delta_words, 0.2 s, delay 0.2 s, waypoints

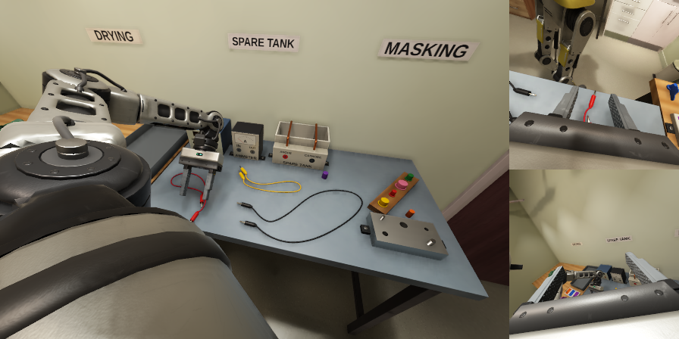R 128 -80 155, -41 7 91, 91 14 40, 110. L -166 410 355, -18 63 -76, -98 -2 22, 56. Base. Head 50 42. Camera 498, 0 67 74, 100 0 0

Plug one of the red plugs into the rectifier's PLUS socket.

R right 0 L left 4 down 27 away 1 tipaway 1 cw 7 tipright 1 B500500500 E500500
